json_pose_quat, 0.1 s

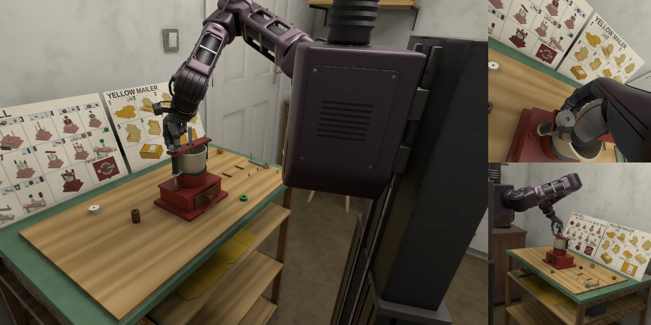R 429 -178 216, 0 2 -100, 72 -70 -1, 19, tips 12 22 104, 20 52 105, 5 54 106, -9 35 47, -18 35 43. Base. Camera 102 488 523, 17 -88 -43, -98 -22 5
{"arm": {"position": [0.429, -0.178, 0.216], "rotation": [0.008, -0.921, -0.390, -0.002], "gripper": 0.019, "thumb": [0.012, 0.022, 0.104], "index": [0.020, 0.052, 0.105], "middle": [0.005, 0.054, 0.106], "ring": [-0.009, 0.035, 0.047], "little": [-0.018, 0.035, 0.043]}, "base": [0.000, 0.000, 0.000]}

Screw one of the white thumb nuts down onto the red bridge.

{"arm": {"position": [0.427, -0.180, 0.216], "rotation": [-0.001, -0.992, -0.130, 0.002], "gripper": 0.004, "thumb": [0.014, 0.032, 0.102], "index": [0.019, 0.044, 0.103], "middle": [0.005, 0.046, 0.103]}}
